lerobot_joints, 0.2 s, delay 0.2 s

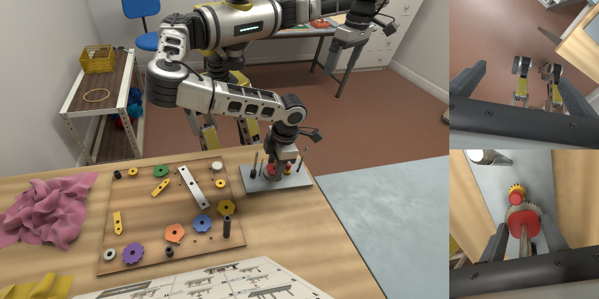R joints 91 33 -104 96 -91 77 -3, 453 -128 52, 0 0 -100, 92 -40 0, 49. L joints 111 49 -87 116 111 -101 69, 362 178 256, 0 0 -100, 0 -100 0, 110. Torso joints 355. Base. Camera 741 -510 571, -59 40 -71, 54 84 2
{"right_j1.pos": 90.9, "right_j2.pos": 33.2, "right_j3.pos": -104.0, "right_j4.pos": 96.4, "right_j5.pos": -90.7, "right_j6.pos": 76.6, "right_j7.pos": -3.3, "right_grip.pos": 45, "left_j1.pos": 110.9, "left_j2.pos": 49.3, "left_j3.pos": -86.9, "left_j4.pos": 116.2, "left_j5.pos": 110.9, "left_j6.pos": -100.6, "left_j7.pos": 69.3, "left_grip.pos": 100, "t1.pos": 355.0, "forward.pos": 0.0, "left.pos": 0.0, "turn_left.pos": 0.0}

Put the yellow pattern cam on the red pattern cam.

{"right_j1.pos": 92.9, "right_j2.pos": 33.2, "right_j3.pos": -104.8, "right_j4.pos": 96.8, "right_j5.pos": -89.1, "right_j6.pos": 76.7, "right_j7.pos": -3.3, "right_grip.pos": 56, "left_j1.pos": 111.3, "left_j2.pos": 49.2, "left_j3.pos": -86.7, "left_j4.pos": 115.9, "left_j5.pos": 111.3, "left_j6.pos": -101.0, "left_j7.pos": 69.3, "left_grip.pos": 100, "t1.pos": 351.2, "forward.pos": 0.0, "left.pos": 0.0, "turn_left.pos": 0.0}
